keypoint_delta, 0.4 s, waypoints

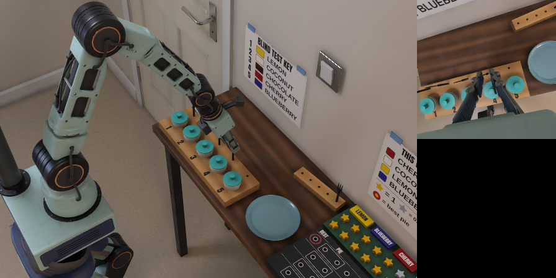R 43 1236 1103, 31 93 18, 53 -2 -85, 20. Base. Camera 2164, -1 74 67, 100 2 0

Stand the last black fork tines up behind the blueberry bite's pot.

R517447491 B500500500
